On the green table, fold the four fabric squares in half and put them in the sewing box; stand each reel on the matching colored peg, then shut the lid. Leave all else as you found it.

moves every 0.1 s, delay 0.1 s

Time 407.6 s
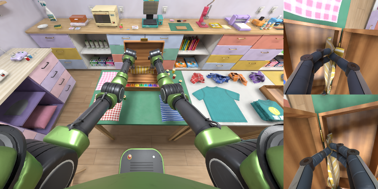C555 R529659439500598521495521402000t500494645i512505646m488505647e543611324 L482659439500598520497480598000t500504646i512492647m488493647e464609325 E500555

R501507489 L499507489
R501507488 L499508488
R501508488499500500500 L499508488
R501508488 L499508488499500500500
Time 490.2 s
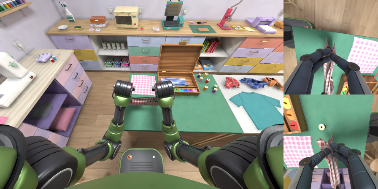C555 R529645343500600508495508400000t500493644i512507646m488508646e548656268 L481646345500600509499491600000t500503645i512492646m488493647e458655270 E500555

R501486516503500500500 L500486515502499500500
R501486515503500500500 L500487514503499500500
R500487514 L501487513
R500488512502500500500 L500488512502500500500
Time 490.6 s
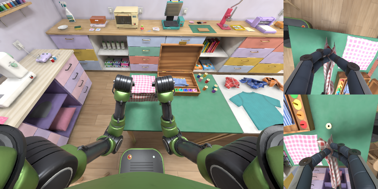C555 R530641349500599512494512401000t500493644i512507646m488508646e546654274 L481641350500599512498488599000t500503645i512492646m488493647e460653276 E500555

R500490510502500500500 L500490510502500500500
R500492508 L500493508
R500495505 L500494505
R500496503501500500500 L500496503501500500500
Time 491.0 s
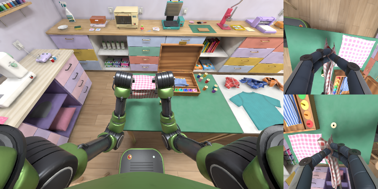C555 R530637353500599513494513401000t500493644i512507646m488508646e545652278 L482638354500599513498487599000t500503645i512492646m488493647e461652279 E500555

hold
hold
hold
hold
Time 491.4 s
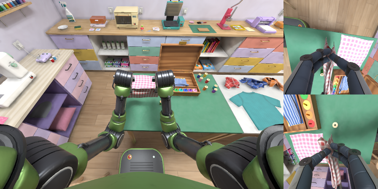C555 R530637354500599514494514401000t500493644i512507646m488508646e545652278 L482637355500599514498486599000t500503645i512492646m488493647e461652280 E500555

hold
B500498500
B500490500
B500479500
B499467500
